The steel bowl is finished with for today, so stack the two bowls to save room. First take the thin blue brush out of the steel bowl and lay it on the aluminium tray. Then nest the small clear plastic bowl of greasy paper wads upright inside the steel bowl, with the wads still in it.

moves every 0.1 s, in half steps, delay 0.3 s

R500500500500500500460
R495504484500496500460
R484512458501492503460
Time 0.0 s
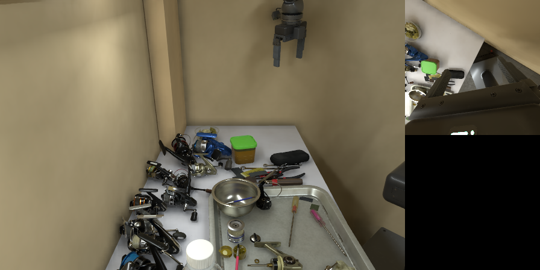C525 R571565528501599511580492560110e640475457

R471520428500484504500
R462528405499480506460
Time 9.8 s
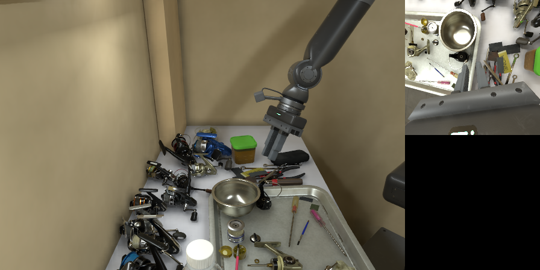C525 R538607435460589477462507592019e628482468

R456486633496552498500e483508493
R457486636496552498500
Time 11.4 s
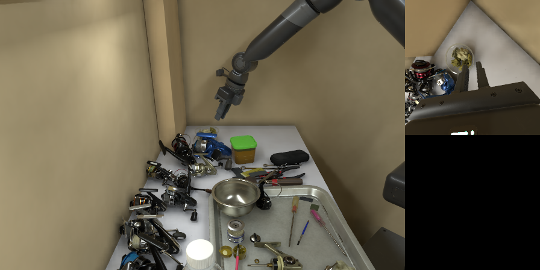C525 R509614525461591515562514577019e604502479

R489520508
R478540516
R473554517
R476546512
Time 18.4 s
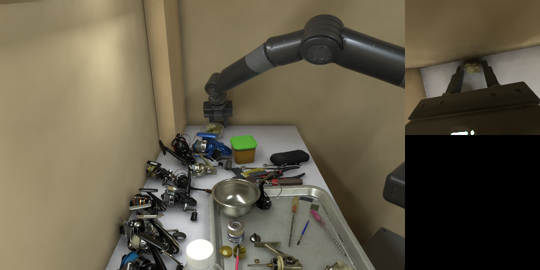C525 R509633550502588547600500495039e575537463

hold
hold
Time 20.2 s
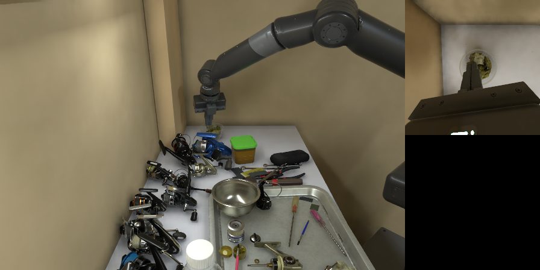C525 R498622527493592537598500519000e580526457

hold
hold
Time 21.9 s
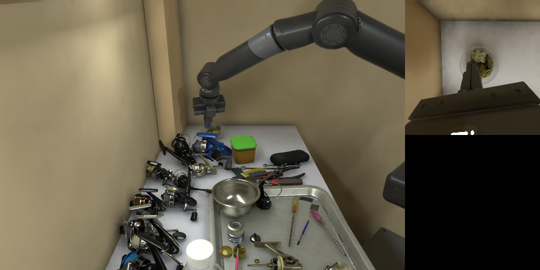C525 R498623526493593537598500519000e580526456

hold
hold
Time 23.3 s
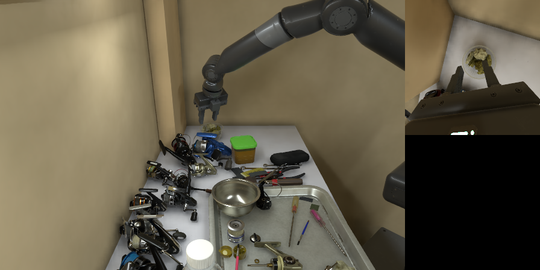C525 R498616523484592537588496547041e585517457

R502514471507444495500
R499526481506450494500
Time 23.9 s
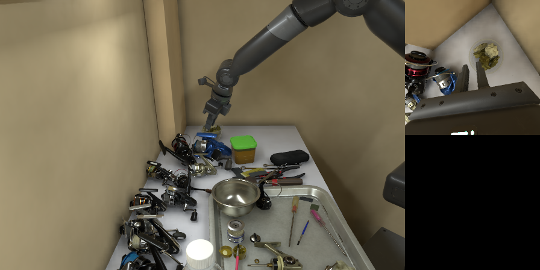C525 R499619516469590530546487588019e592509463

R499504502
hold
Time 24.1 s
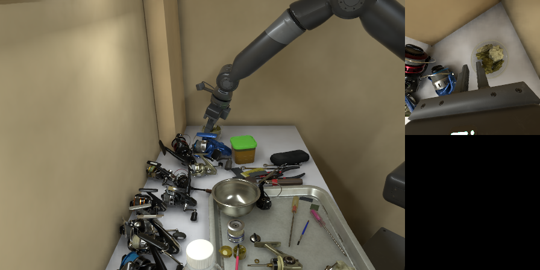C525 R498624516468590528540486591019e591512466

hold
hold
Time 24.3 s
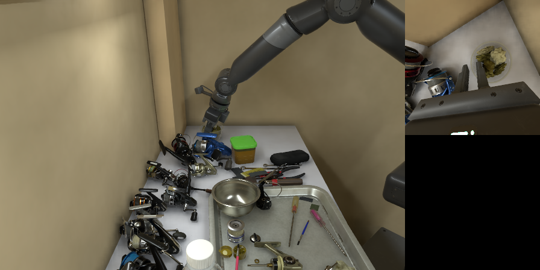C525 R497626517468590528540486591019e589513467

R500500500500500500481
hold
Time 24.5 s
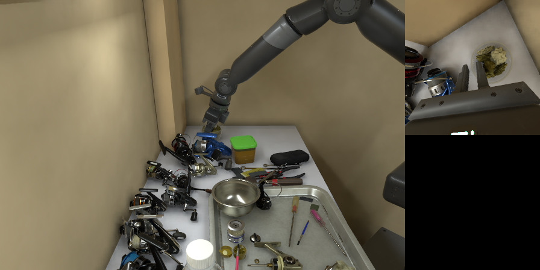C525 R497626517468590528540486591019e589514467

hold
hold
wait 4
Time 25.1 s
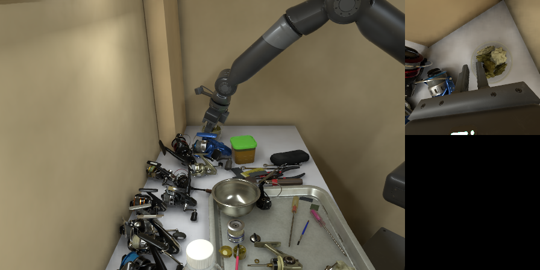C525 R497626517468590528540486591014e589514467

R500490500
R500470500
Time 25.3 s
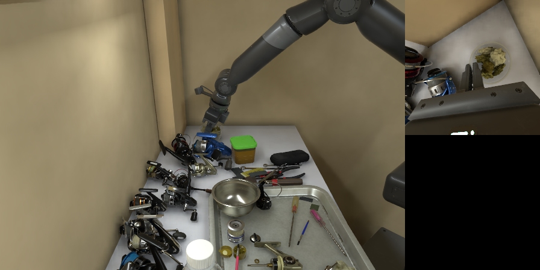C525 R497626517468590528540486591004e589514467

R500444500
R500424500
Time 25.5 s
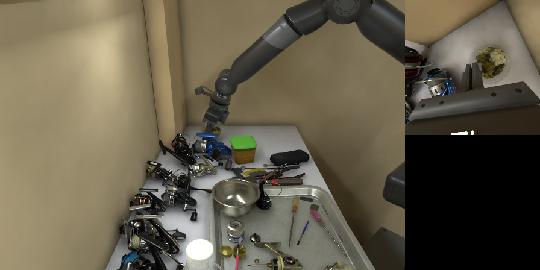C525 R497626517468590528540486591004e589514466

R499420502
R499428502
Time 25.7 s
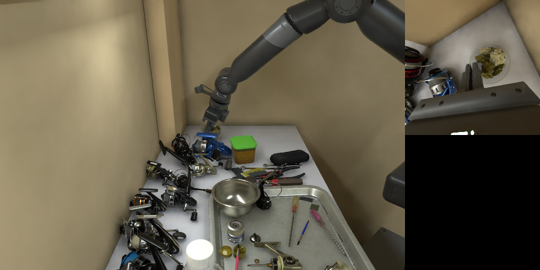C525 R497624517468590528540486591004e590512466

R500450500
R501476498
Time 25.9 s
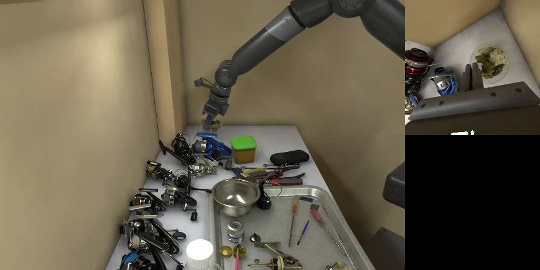C525 R497617517468590528540486591004e593509466

hold
R500500500
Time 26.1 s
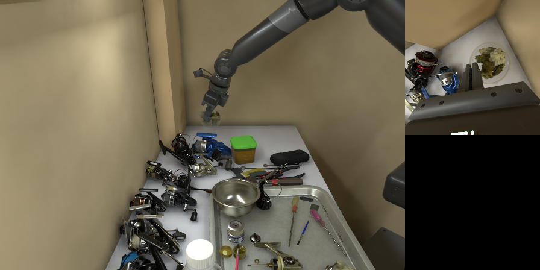C525 R497611517468590528540486591004e595506466

hold
R501496498
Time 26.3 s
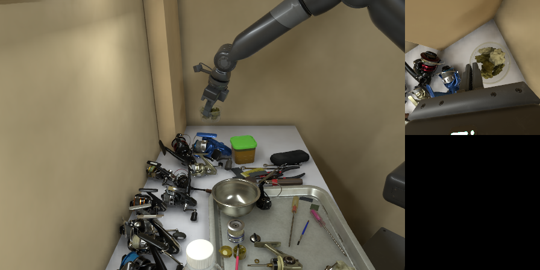C525 R497606517468590528540486591004e597505465

R504484480500496500500
R507466456500492500500
R513452430500488500500
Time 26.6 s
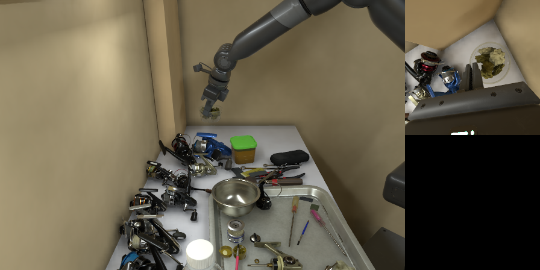C525 R497606517468590528540486591004e596505465

R515448413501486498500
R518456398501484498500
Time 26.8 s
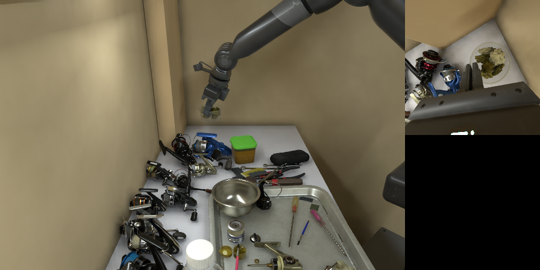C525 R497605516468590528539486591004e597504465

R519466392501484498500
R519480388500482500500e534468448
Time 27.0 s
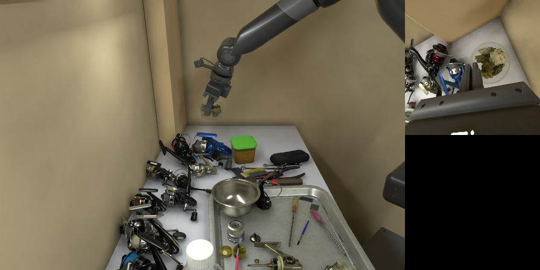C525 R498601509466590527536486592004e600500462

R520490386500482500500e531474451
R521500384501480498500
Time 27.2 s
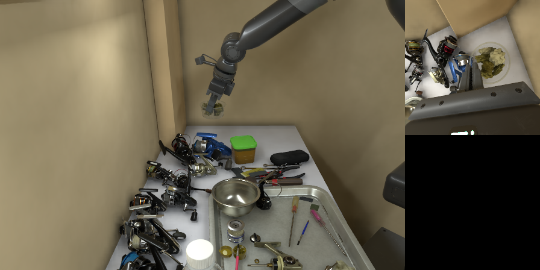C525 R500595497465590525529485595004e604495458

R521502384501480498500
R520506382501480498500
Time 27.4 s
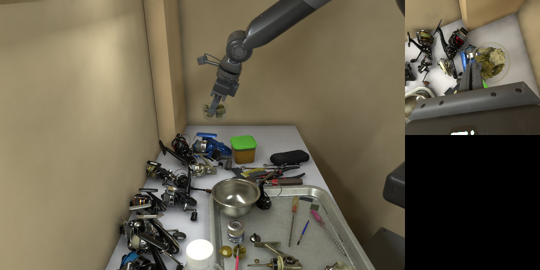C525 R502593488464590523525485596004e608492453

R521508384501482498500
R521510384501482498500
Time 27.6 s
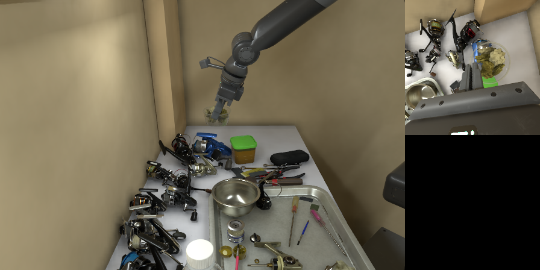C525 R504593477463590521518485597004e611490448

R521512384500482500500
R521516384500480500500
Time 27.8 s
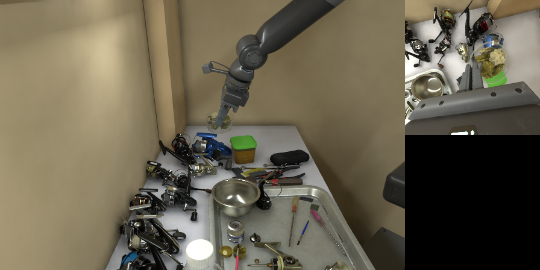C525 R506594462462590519510484598004e613488444

R520520386501480498500
R519524388501480498500
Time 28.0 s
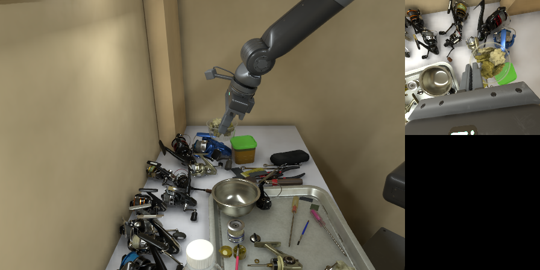C525 R508595450461591517504484599004e615487440

R521530389500482500500
R519534397500484500500
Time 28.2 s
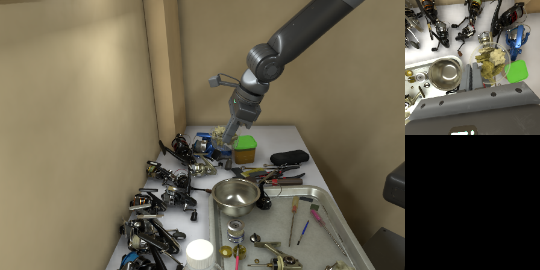C525 R510597439460590514497483599004e616487436

R518538407500486500500
R514536428500490500500
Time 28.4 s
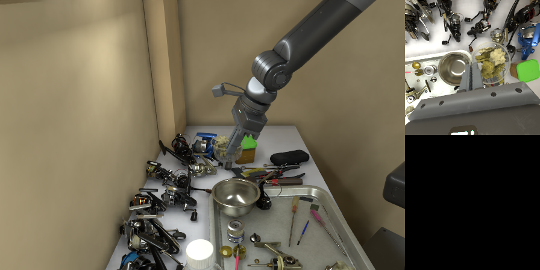C525 R512599428459591512490483598004e617487432

R510530447500492500500
R505518469
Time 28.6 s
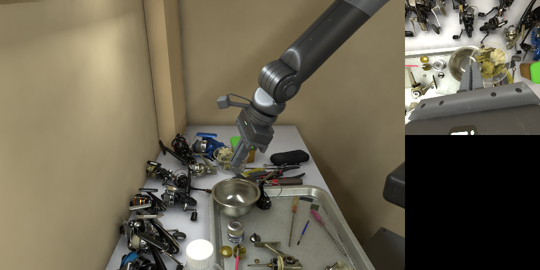C525 R514603417459591510485483597004e617488428

R503508486
hold
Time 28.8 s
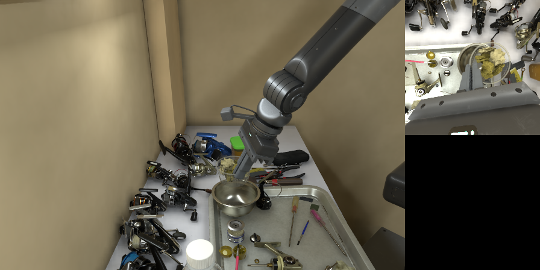C525 R515607410459591508482483597003e616490424

hold
hold
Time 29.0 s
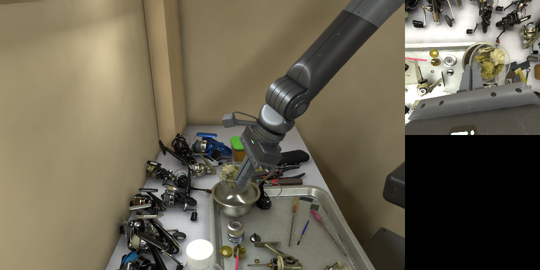C525 R516608408458591508481483597003e615491422

hold
R500520500501500498500
R500540500
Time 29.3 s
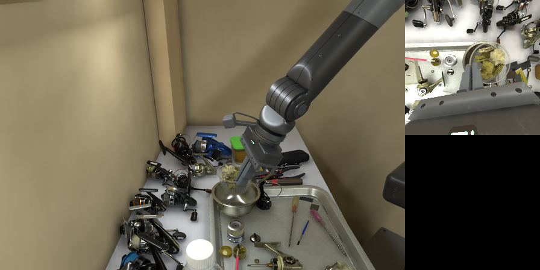C525 R516609408458591508481483597003e615491422

R502556501
R502552501
R502544501
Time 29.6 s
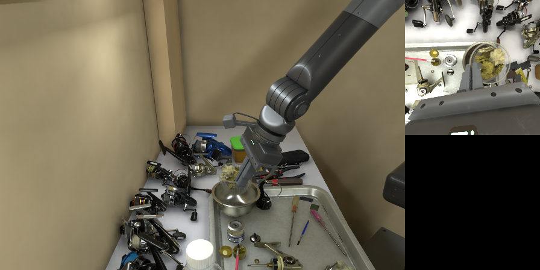C525 R516609408458591508481483597003e615491421

R500532500
R500520500
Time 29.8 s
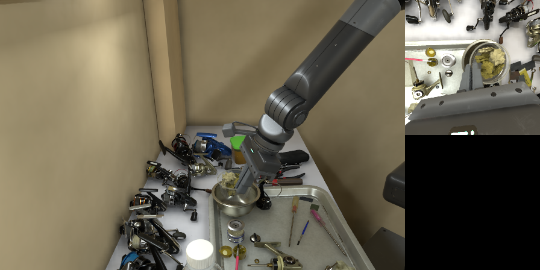C525 R516615408459591508481483597003e612494420

R500510500
R500504500
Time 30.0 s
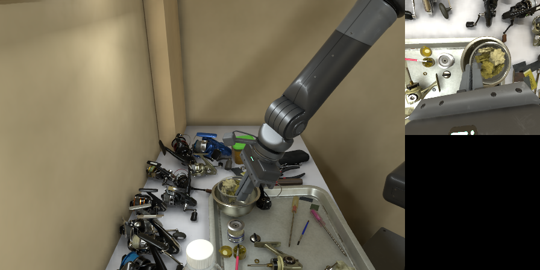C525 R516619408459591508481483597003e610496418

hold
R500500500
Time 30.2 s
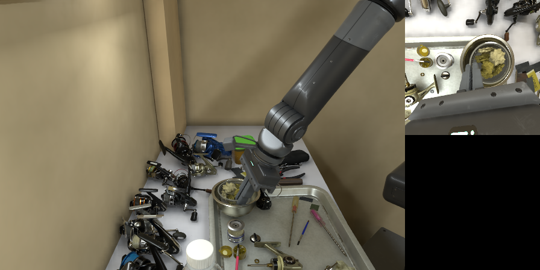C525 R516622408459591508481483597003e609497417

hold
hold
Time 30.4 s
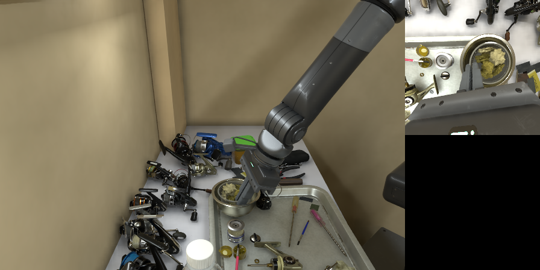C525 R516623408459591508481483597003e609497417

R500500500500500500510
R500500500500500500506
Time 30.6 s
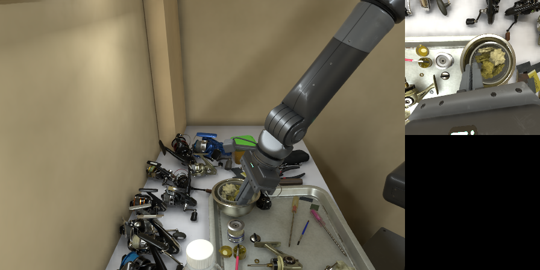C525 R516623408459591508481483597003e608497417

hold
hold
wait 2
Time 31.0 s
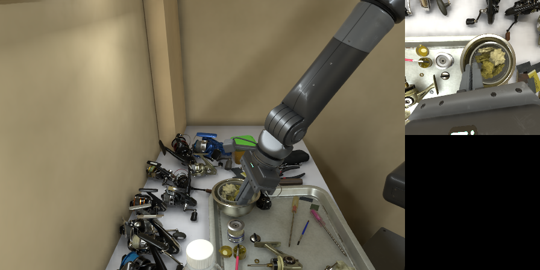C525 R516623408459591508481483597003e608497417

hold
hold
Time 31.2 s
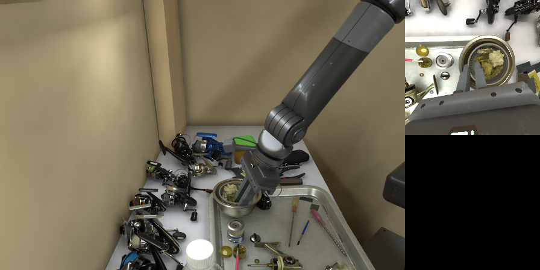C525 R516623408459591508481483597009e608497417

R502462501500500500540
R504424500500500500540
R515396497500500500540
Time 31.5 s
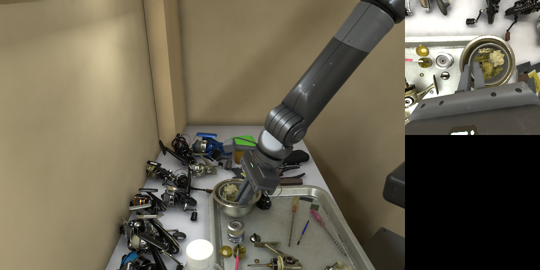C525 R516623408459591508481483597009e608497417

R529398493501500498540
R534406491500500500540
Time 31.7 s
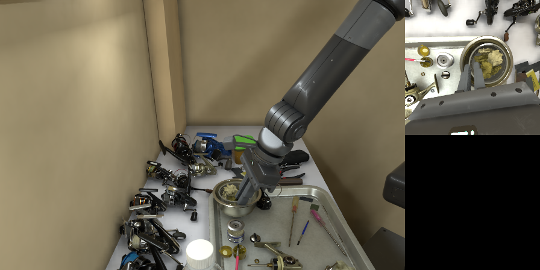C525 R516619408459591508481483597009e609497418

R532424492
R521452495
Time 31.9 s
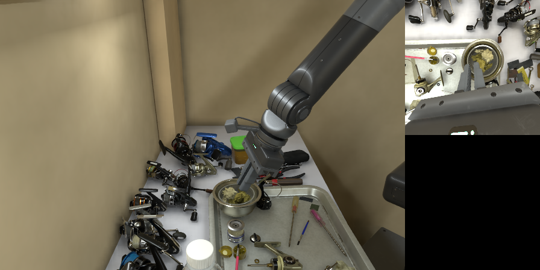C525 R518609407459591508481483597014e615491421

R510476498
hold
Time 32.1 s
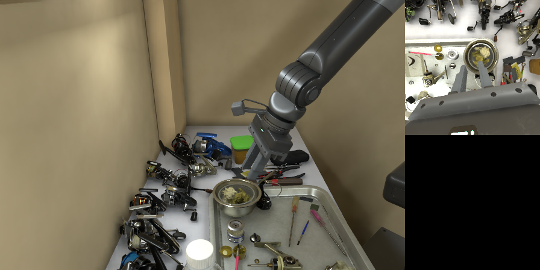C525 R521599407459591508481483597032e621486424

R500498500
hold
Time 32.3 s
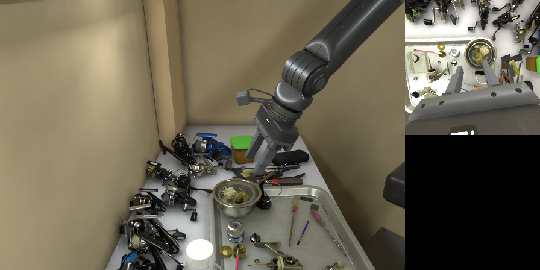C525 R523595406459591508481483597049e626484425

hold
hold
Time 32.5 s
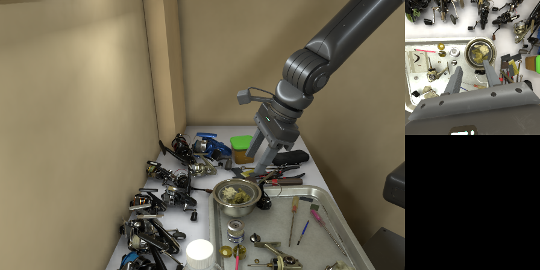C525 R524595406459591508481483597049e626483425

hold
hold
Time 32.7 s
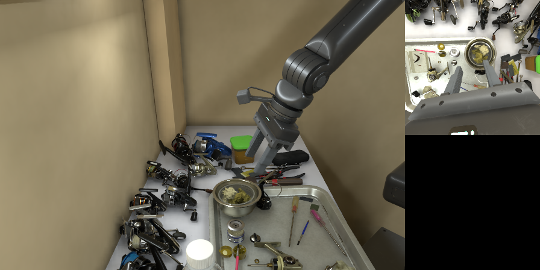C525 R523595406459591508481483597049e626483425

hold
hold
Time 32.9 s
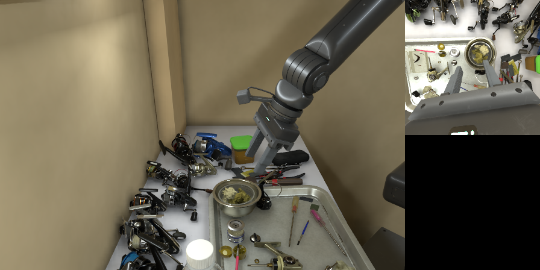C525 R523595406459591508481483597049e626483425

hold
hold
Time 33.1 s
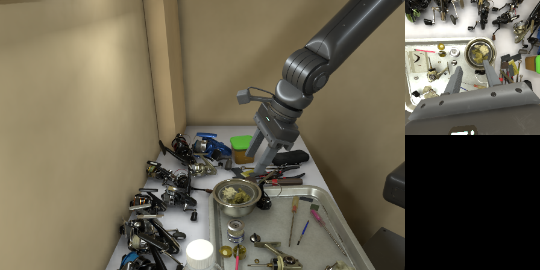C525 R523595406459591508481483597049e626483425

done
